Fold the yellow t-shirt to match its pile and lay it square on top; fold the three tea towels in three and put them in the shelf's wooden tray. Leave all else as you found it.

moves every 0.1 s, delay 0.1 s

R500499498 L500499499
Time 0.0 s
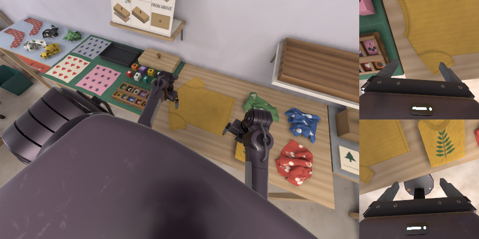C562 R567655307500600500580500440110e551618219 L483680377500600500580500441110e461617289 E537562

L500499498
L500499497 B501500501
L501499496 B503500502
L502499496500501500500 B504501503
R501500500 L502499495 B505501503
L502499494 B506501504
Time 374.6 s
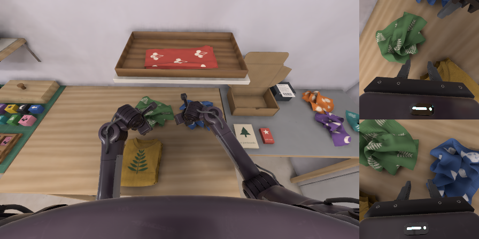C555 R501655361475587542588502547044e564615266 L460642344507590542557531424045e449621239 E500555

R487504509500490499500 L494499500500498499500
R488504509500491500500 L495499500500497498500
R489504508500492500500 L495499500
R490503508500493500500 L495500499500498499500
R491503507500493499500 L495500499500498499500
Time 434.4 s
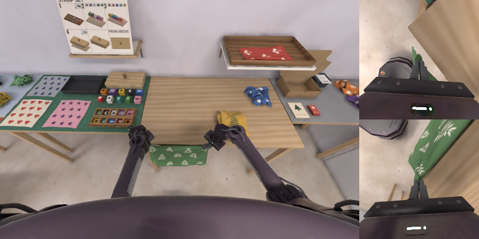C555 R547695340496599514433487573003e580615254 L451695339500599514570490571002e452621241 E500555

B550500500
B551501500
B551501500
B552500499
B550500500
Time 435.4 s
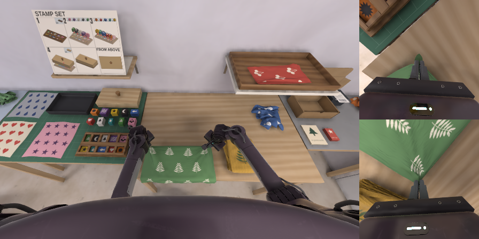C555 R547695339496599514433487573003e580615253 L451695338500599514570490571002e452621240 E500555

B527500500
B521500500
B515500500
B508500500
hold
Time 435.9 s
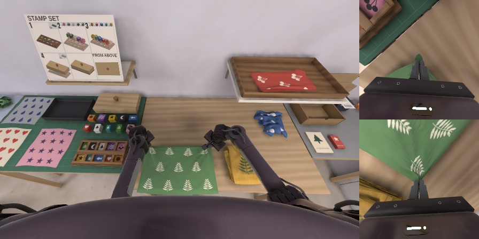C555 R547695339496599514433487573003e580615254 L451695338500599514570490571002e451621241 E500555

hold
hold
hold
hold
hold
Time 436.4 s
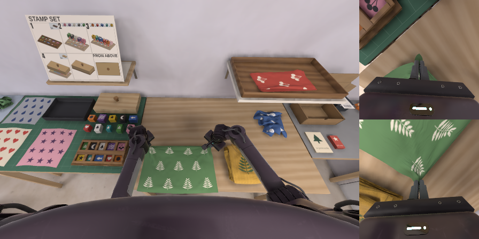C555 R547695340496599514433487573003e580615257 L451695339500599514570490571002e451621244 E500555

hold
hold
hold
hold
R499501502 L500501502
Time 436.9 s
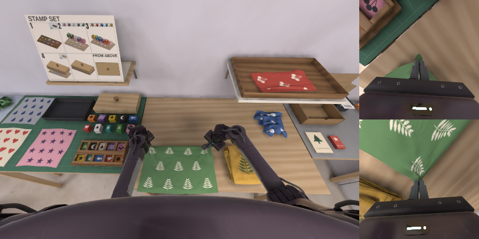C555 R547695340496599514433487573003e580615256 L451695339500599514570490571002e452621243 E500555

R499503506 L500503506
R500505508 L499505508
R500506508 L499506508
R500506509 L500506508
R500506509 L499507508
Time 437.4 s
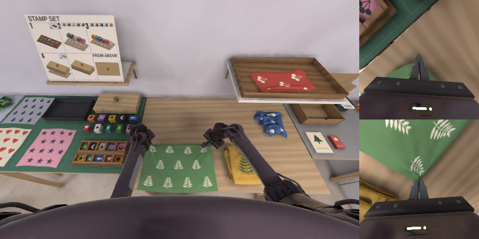C555 R547697344496599514433487573003e579614260 L451697343500599514570490571002e452620247 E500555

R499506510 L499507510
R499507510 L499507510
R500506510500499499500 L499506509
R500505509 L499505508
R500504507 L500504507
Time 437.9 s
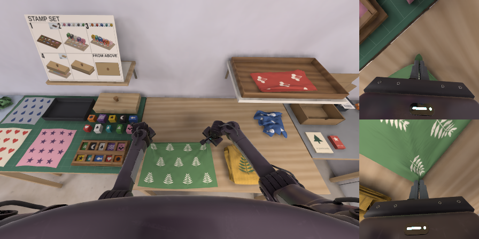C555 R547701350496599513432488572003e576612266 L451702348500599514570490571002e452619254 E500555

R500503505501500500500 L500503505
R500501502 L499502502
hold
R500499499
hold
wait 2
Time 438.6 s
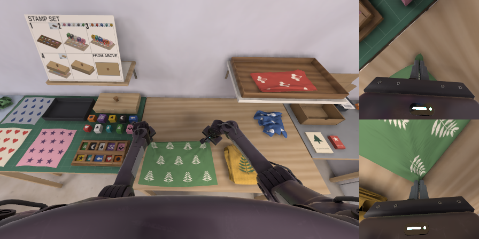C555 R547703352496599514432487572003e575611269 L451703350500599514570490571002e452618258 E500555

hold
R499499499
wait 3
R500500497500500500510 L500500497500500500505
R499501495500500500508 L500501496500500500509
R499501495 L500501496
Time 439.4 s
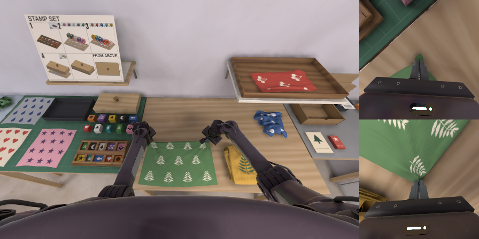C555 R546703352496599514432487572003e575611269 L451703350500599514570490571002e452618257 E500555

R499500496500500500514 L500500496500500500514
R500499497 L500500497
R500499497500500500513 L500499498501500500506
hold
R500497499500501500515 L500498498500500500506
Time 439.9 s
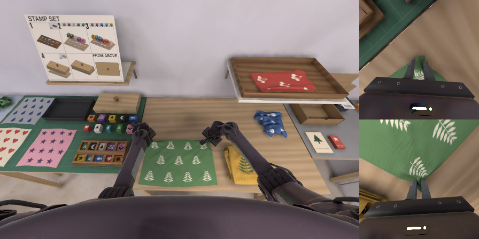C555 R546704350496599514432487573016e575612268 L451704349500599514570490571022e453618256 E500555

R500495499 L499497498
R500494499500502500507 L499496499500500500506
R501493498500502500500 L499495499
R500492499500503501500 L499494499500500500504
R500492499501509502500 L498493498500501500500
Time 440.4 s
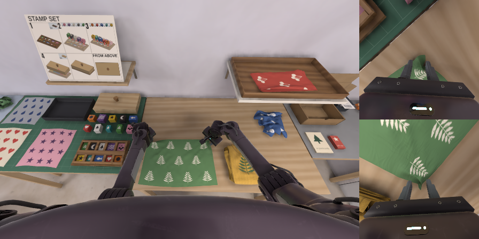C555 R547702350496599514434487574038e576612267 L451702349500599514570490571034e453618255 E500555

R498492499501516503500 L499493498500503500500
R497492500501518503500 L500492497501505501500
R496491501501518503503 L500491497502507502503
R495491500501518503500 L500492494502509501500
R494490501501519504505 L501491493501509501500
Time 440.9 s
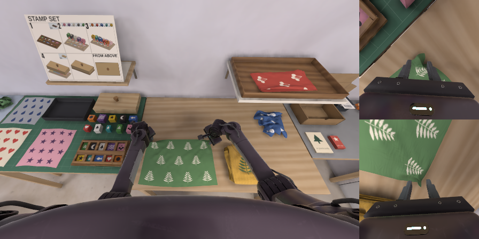C555 R546697350495599517457483589038e574614263 L451698348499599515575490565041e451619252 E500555

R493490501501518504500 L501490492501508502500
R494491501501518503500 L502490491501508502500
R493491501501518503500 L502490489501508501500
R492491501501518503500e488504493 L502490489502509501503
R492492501501519503500 L501491488502509501500
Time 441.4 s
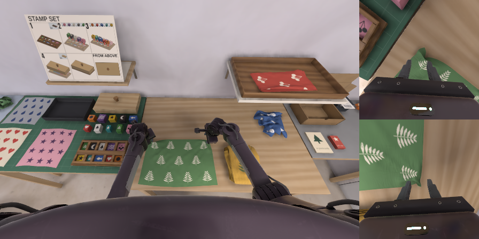C555 R542693351495598520492480598043e570617258 L452693344499598518585491552041e449621245 E500555

R491493501501518504503 L501492488501508501505
R492494502502518504500 L502493488501508502500
R493495502502518503500 L503494488501509502500
R493496501501518504500 L503496488501509502500
R492496501501518505500 L502496488501509502500
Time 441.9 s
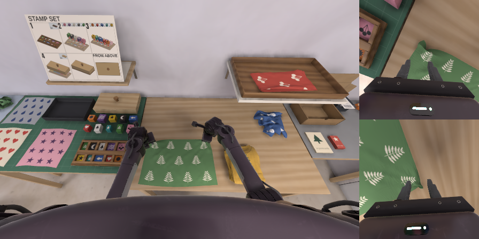C555 R538689353496597524528478594043e565619255 L453689338500598520593493537046e446621237 E500555

R492497501501517505500 L502497488501510502500
R492496501502517504500 L502497487500511502500
R493497501502517505500 L502497487500511502500
R493497501502517505500 L503497486501510502500
R492497502502517505500 L503497485501510502500
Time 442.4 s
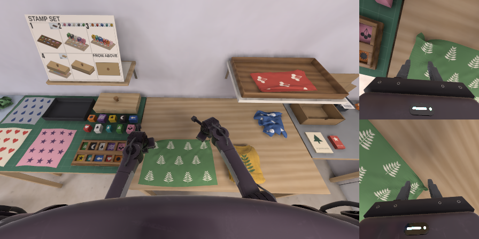C555 R534688354495596528559480578046e561620253 L454688331500598521598496518046e443621230 E500555

R491497502501517505500 L503497485500511503500
R491497501501517505500 L503498485500510503500
R491497502502517505500 L504498484501510502500
R491498502502517505500 L504498483501511502500
R491498501501517505500 L504498483500511502500
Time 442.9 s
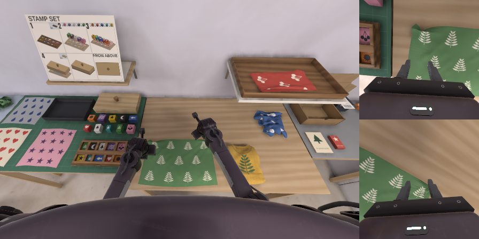C555 R529686356496595532583486554046e556620252 L456687323500597523600501498046e438620223 E500555

R490498501501517505500 L504498483500510502500
R491498502502517505500 L504498482501510503500
R490498502502517505500 L503498481501510503500
R490498502502517505500 L504499481500510502500
R490498502502517505500 L505500481500511502500
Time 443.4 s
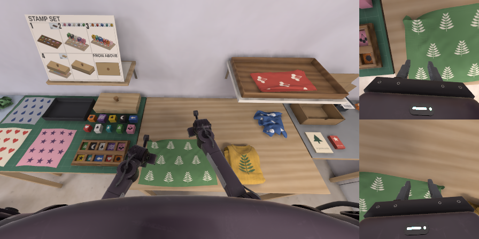C555 R524686357498594535597494523046e551620252 L458686314499597524597506478046e431617216 E500555

R491499501501516505500 L505499482501510502500
R494499501501510503500 L503499488500506501500
hold
hold
hold
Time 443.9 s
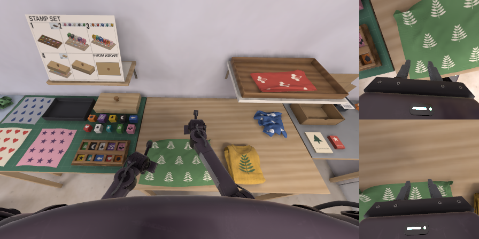C555 R520686358500593538600500501046e547619253 L460686307501597524593508465046e427615212 E500555

hold
hold
R502499498
L501500499
R501500499
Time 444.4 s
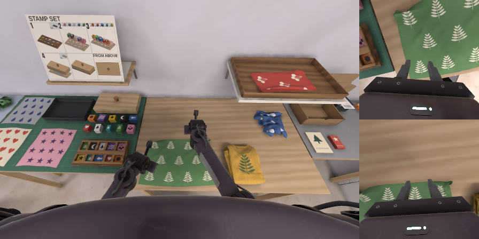C555 R520686358500593538600500501046e547619253 L460686307500597524593508465046e426615212 E500555

hold
hold
B500500501
B500497508
B499491522
B499484537
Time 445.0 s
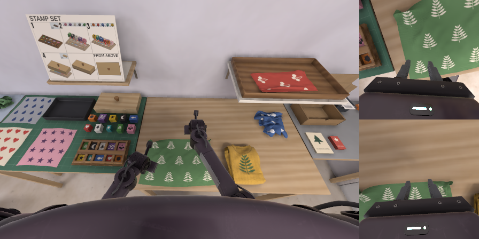C555 R520686358500593537600500501046e547619253 L460686307500597524593508465046e427615212 E500555

B499478550
L503498498501500501500 B498474560
L502499499 B498472567
L501500499500500500500 B499470569
L500500500 B499471568
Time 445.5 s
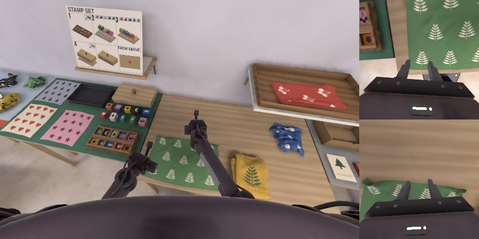C555 R520686358499593538600500501046e547619253 L460686307500597524593509465046e425614212 E500555

B499473564
B499477556
B499481545
B499487531
B500494515
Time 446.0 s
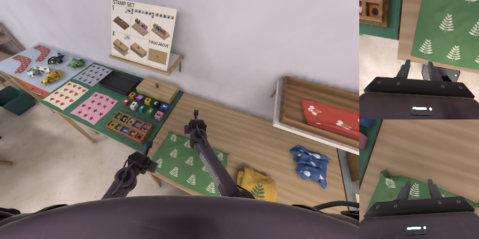C555 R520686358499593537600500501046e546619253 L460686307500597524593509465046e425615212 E500555

hold
hold
hold
hold
hold
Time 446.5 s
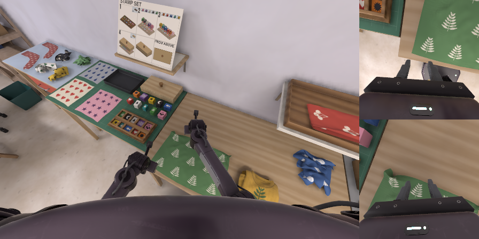C555 R521686358500593537600500501046e547619253 L460686307500597524593509465046e426615212 E500555

hold
hold
hold
hold
hold
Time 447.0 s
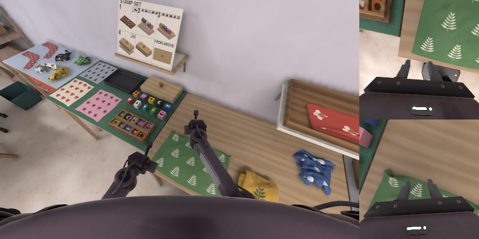C555 R520686358500593537600500501046e547619253 L460686307500597524593509465046e426615212 E500555

Re509500503
Re518501505
Re520500506
Re519499507
Re517499508
